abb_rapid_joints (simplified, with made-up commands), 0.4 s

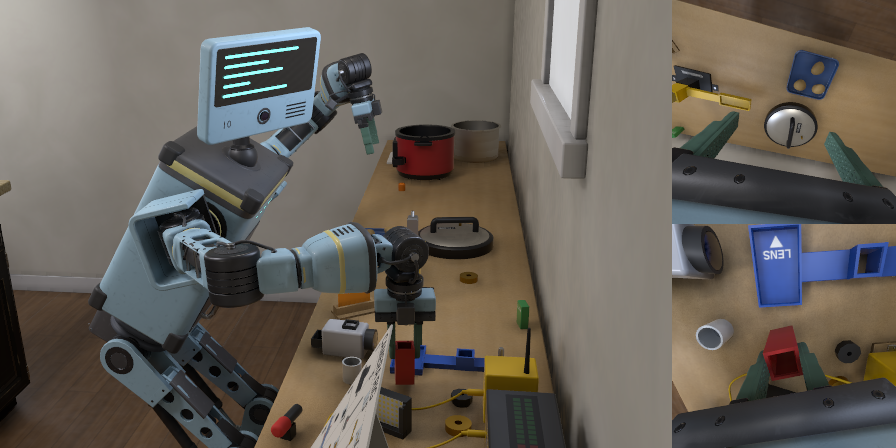R joints 136 59 -102 89 97 -91 111, 548 -401 82, 0 0 -100, 99 14 0, 35. L joints 160 63 -84 113 -65 112 -124, 403 317 309, 21 -1 -98, -1 100 -1, 110. Torso joints 346. Base. Camera 650 -1683 792, -16 93 -33, 99 16 -3
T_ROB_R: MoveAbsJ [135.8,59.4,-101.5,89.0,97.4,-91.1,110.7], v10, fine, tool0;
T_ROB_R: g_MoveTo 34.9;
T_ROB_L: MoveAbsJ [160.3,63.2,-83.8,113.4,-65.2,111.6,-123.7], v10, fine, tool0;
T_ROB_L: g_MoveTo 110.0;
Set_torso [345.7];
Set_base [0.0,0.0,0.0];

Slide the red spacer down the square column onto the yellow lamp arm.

T_ROB_R: MoveAbsJ [142.0,51.8,-99.8,92.0,102.9,-95.8,123.2], v300, fine, tool0;
T_ROB_R: g_MoveTo 24.0;
T_ROB_L: MoveAbsJ [160.4,63.2,-83.7,113.4,-65.2,111.7,-123.7], v10, fine, tool0;
Set_base [0.0,0.3,0.0];
